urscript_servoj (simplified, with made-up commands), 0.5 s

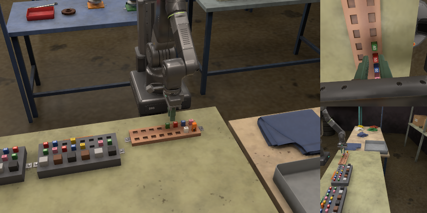R joints -5 23 114 1 43 95, 391 -34 80, -2 0 -100, -100 1 2, 21. Torso joints 510. Base. Camera 1478 -339 971, -78 18 -60, 23 97 0
servoj([-0.0916, 0.4100, 1.9952, 0.0091, 0.7543, 1.6641])
rq_move(207)
set_torso([0.510])
set_base([0.000, 0.000, 0.0000])

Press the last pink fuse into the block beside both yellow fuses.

servoj([-0.3465, 0.4486, 2.0199, 0.0210, 0.6772, 1.9092])
set_base([0.000, 0.000, 0.0001])
